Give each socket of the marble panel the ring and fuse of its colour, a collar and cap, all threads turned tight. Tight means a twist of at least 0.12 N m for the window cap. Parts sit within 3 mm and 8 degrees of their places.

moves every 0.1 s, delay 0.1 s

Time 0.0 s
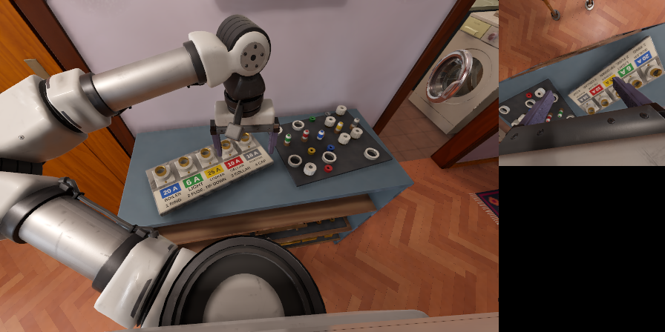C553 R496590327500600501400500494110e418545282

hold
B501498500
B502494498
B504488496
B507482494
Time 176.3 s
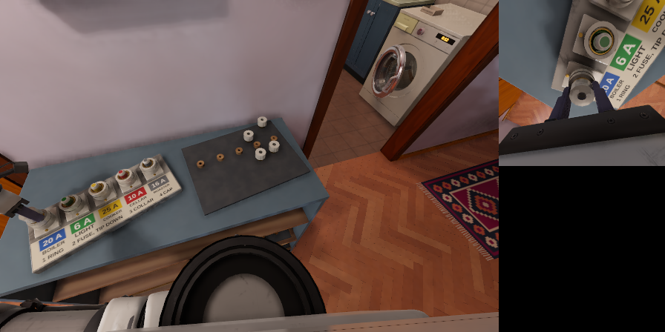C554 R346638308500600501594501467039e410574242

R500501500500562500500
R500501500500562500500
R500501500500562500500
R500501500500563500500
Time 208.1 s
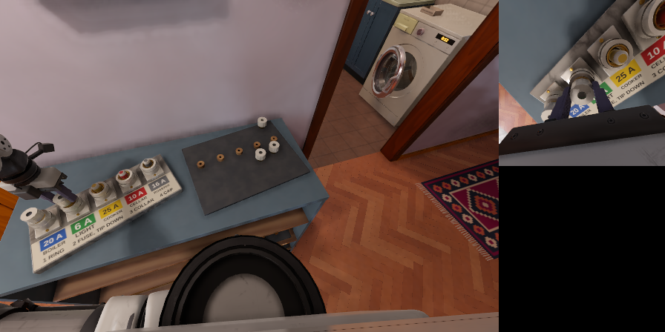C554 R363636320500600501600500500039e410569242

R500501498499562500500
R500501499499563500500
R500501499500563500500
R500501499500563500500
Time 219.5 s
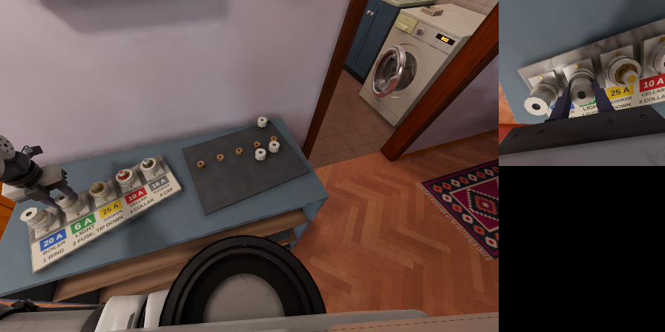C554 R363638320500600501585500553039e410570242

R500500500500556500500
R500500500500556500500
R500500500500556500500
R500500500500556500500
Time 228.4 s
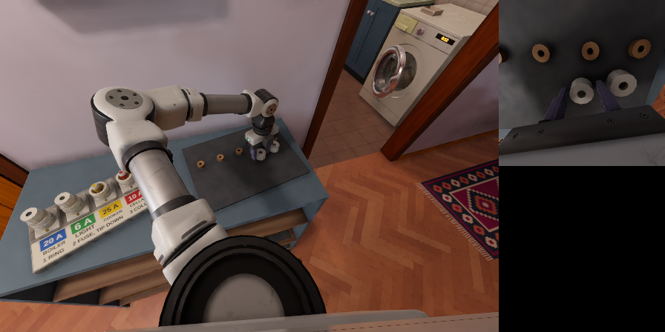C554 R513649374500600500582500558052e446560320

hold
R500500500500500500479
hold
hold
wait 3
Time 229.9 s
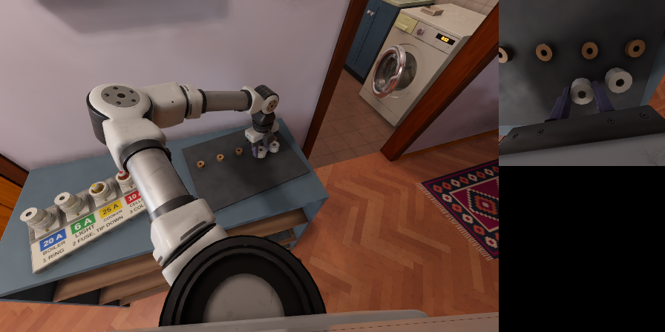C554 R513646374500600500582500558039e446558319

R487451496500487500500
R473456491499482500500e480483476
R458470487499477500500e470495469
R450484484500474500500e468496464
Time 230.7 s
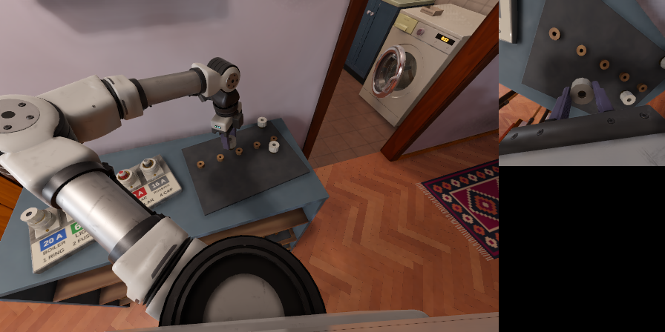C554 R483623364500600501534499594039e428549297

R444500482500471500500e481496459
R444500482500471500500
R444500482500471500500
R444500482500472501500
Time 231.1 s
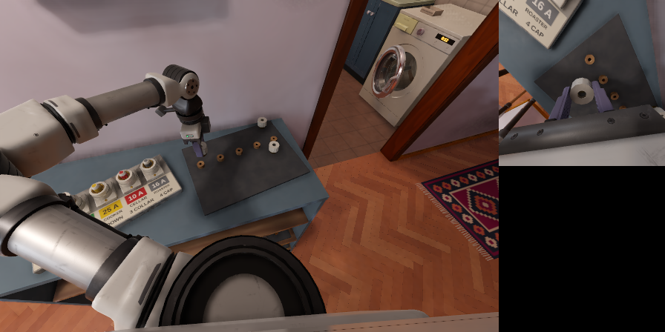C554 R460623357501600500492500600039e419549279

R444500482500472501500
R444500482500471500500
R444500482500471500500
R444500482499471500500
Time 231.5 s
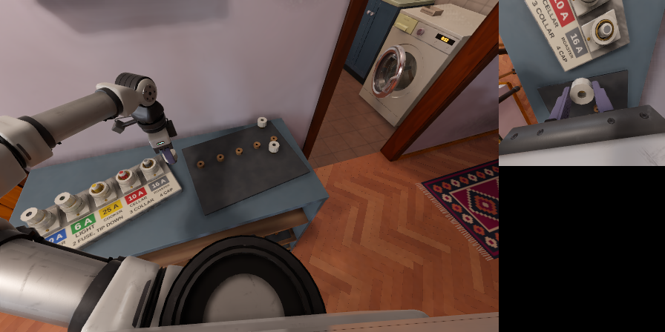C554 R436623350501600501453500588039e416547265

R445500482499471501500e497501477
R444499482500471501500
R444500482500472501500
R444500482500472500500
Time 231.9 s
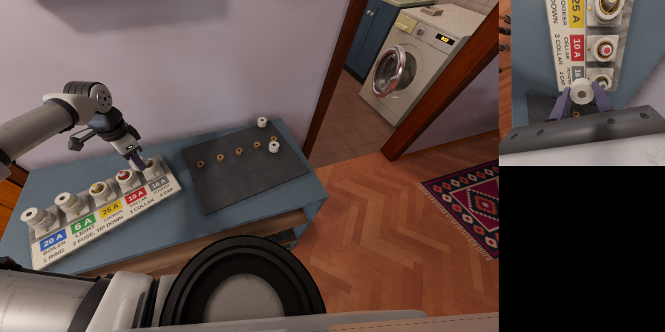C554 R416623343500600500424500565039e414547254

R445500482500471500500
R446501483500471501500
R452502485500475501500
R460503487500479500500
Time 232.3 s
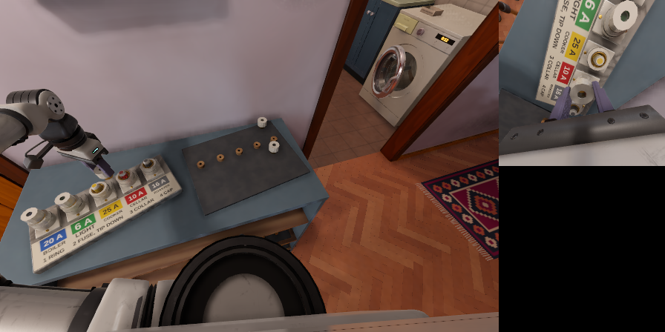C554 R393623336500600500404500529039e414548250

R472504491500485500500
R482505494500490501500
R491503498
hold
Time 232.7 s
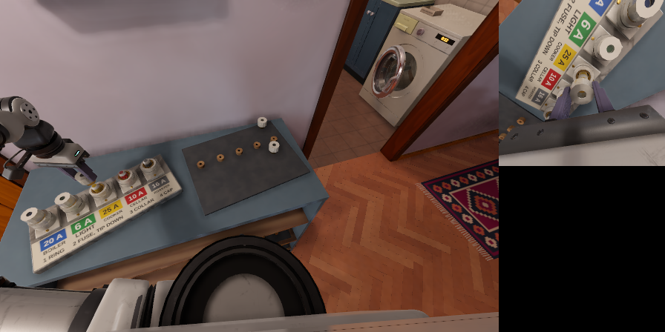C554 R380625332500600500400500506039e413550249

R500500500500500500500
R501500500
R501501500
R501506501500497500500
R501513501500494500500
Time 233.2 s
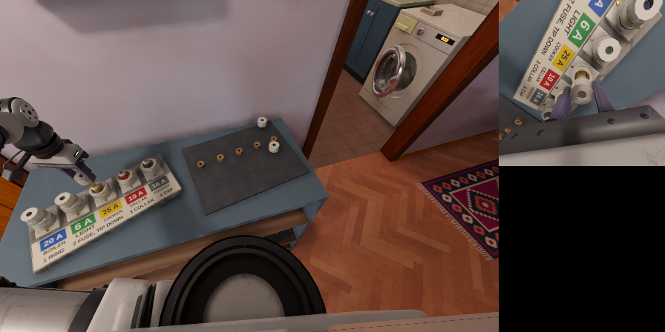C554 R380626332500600500400500505039e413550249

R500518500500493500500
R500519500500493500500
R500516500
R500511500
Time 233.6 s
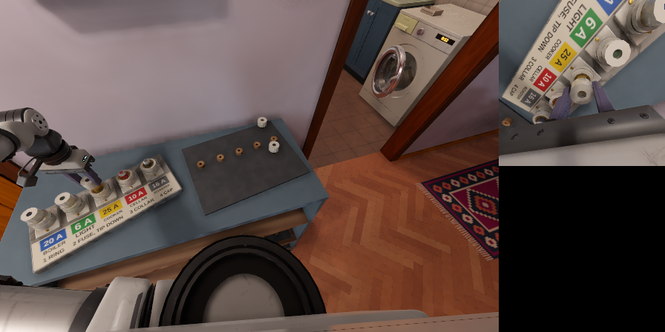C554 R380633332500600500400500495039e413553250

R500506500
R500502500
hold
hold
R500501500500524500500
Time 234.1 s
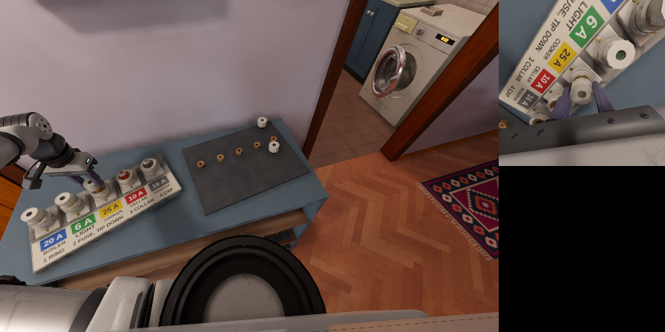C554 R380635332500600500400500495039e412554250

R500502500500549500500
R500502500500562500500e497514495
R501502500500564500500
R501502500500564500500
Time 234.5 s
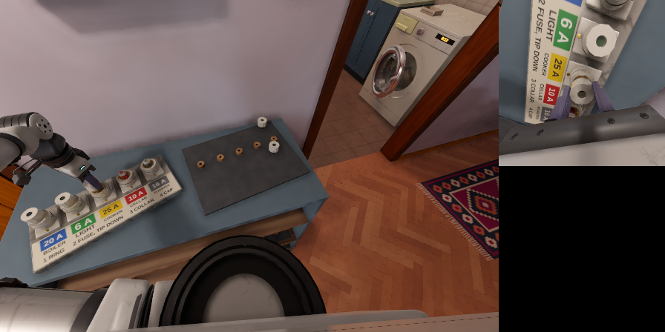C554 R379635332500600500412500547039e411557250

R501502500500564499500
R501502499500563499500
R501502499500563500500
R501502499500564499500
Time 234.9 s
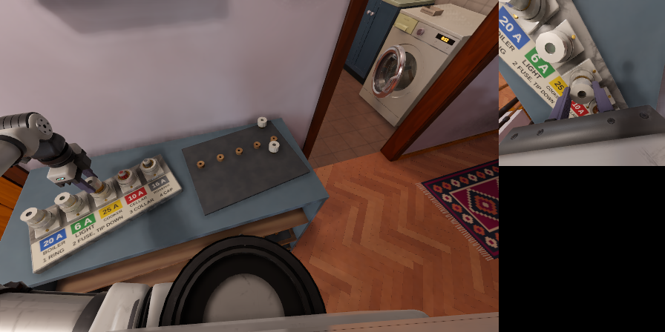C554 R379635332499600501471499596039e411560248

R502502499500564499500
R502502499499564500500
R502502499499564499500
R501502498499563499500
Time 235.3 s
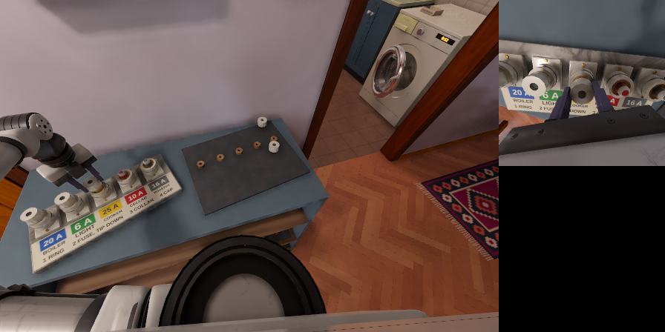C554 R379635333499600501565500576039e410563247

R501502498499563500500
R501502498499563500500
R501502498499564500500
R501502498499564500500
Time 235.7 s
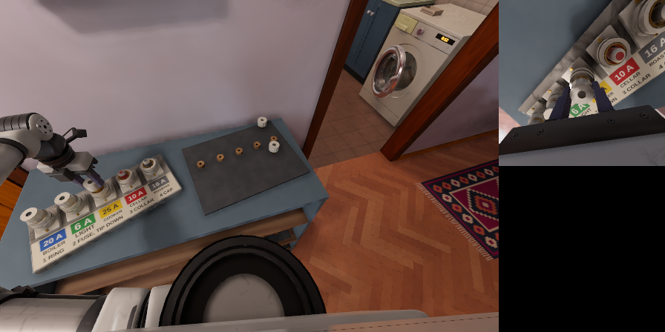C554 R379635333499600501600500508039e410566247

R500502498499564500500
R500502498499563500500
R500502498499563500500
R500502499499563500500
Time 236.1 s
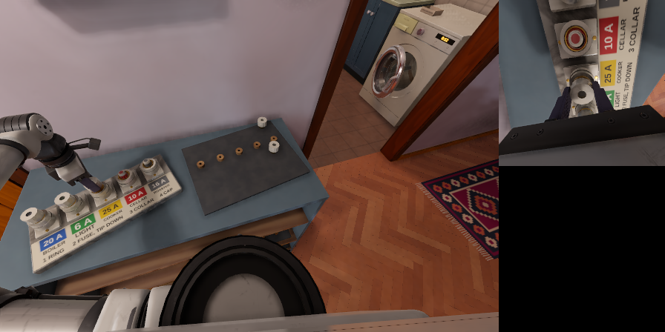C554 R380635333500600501568501427039e410568247

R500502499499564500500
R500502499500564500500
R500502499500564500500
R500502499500563500500
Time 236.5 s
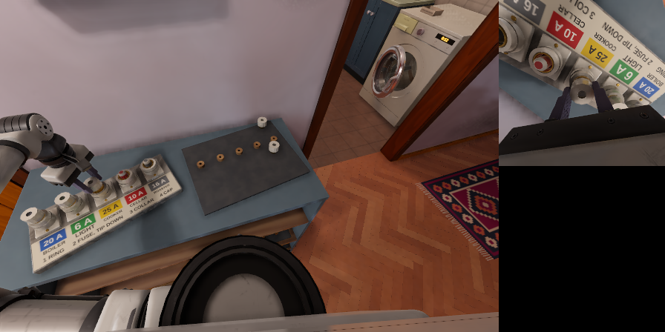C554 R380635332500600501475501403039e410570247

R500503500500559500510
R500503500500539500509
hold
R500502500500503500500
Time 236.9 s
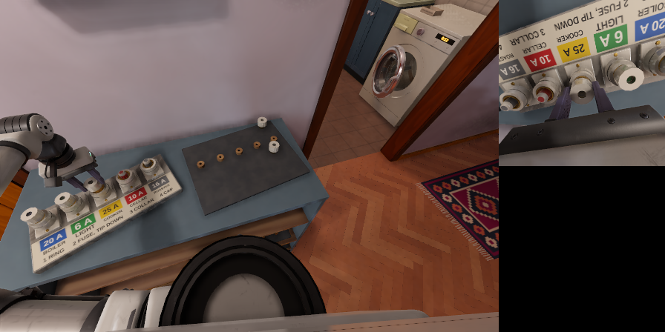C554 R380635332500600500417500444039e409571247

R500499500500496500500
R500499500500476500500
R500500500500453501500
R500500500500440501500
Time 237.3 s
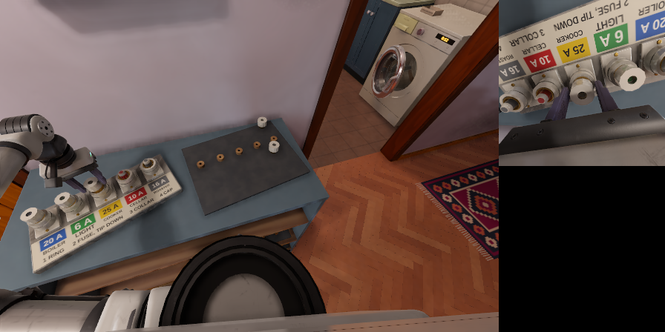C554 R380636332500600500421500439048e409571247

R500500500500438500500
R499500499500438500500e500499500
R500500500500438500500
R500500500500437500500
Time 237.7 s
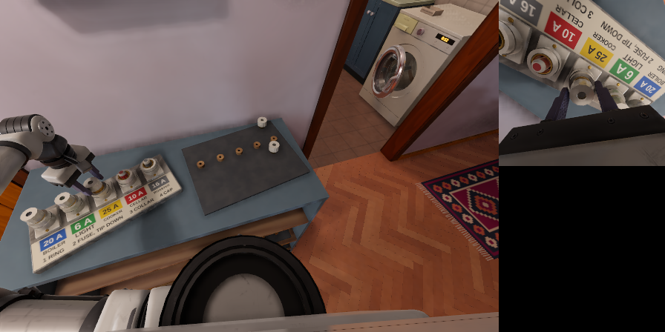C554 R380636332500600501484500401048e410569247

R500500500500437500500
R500500500500437500500
R500500500500438500500
R500500500500438500500
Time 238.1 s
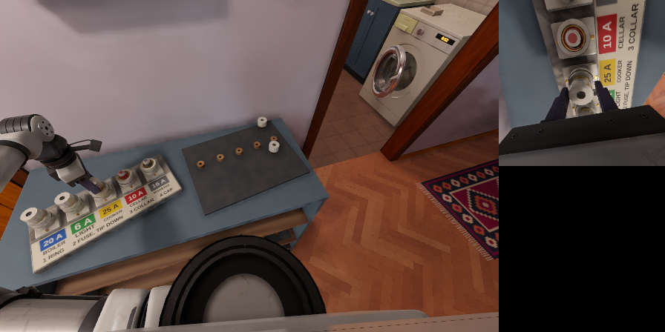C554 R380636332500600500566500425048e410568247

R500500500500438501500
R500500500500437501500
R500500500500437500500e500498501
R500500500500438500500
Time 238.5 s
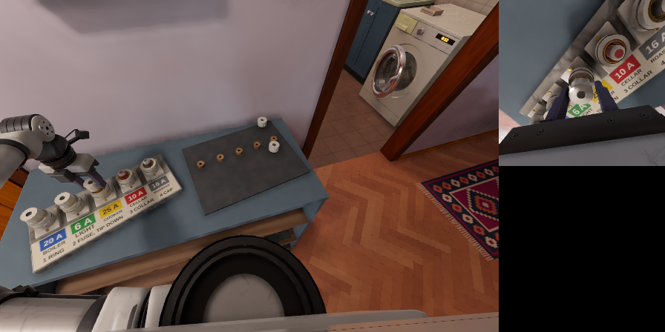C554 R380636332500600500599500515048e410565247

R500500500500438500500
R500500500500438501500
R500499500500437500500
R500500500500437500500
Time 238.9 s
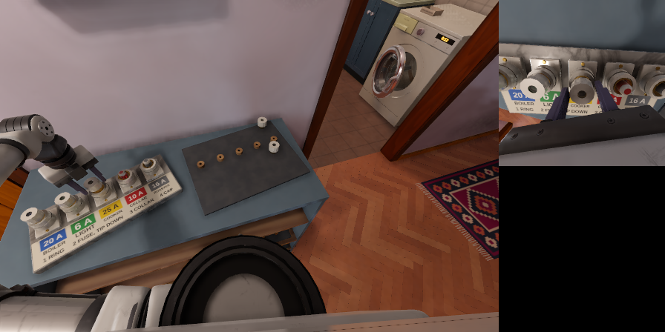C554 R380636332500600500551500586048e410564248

R499500500500438500500
R500500500500438501500
R500500500500438500500
R500500500500438500500
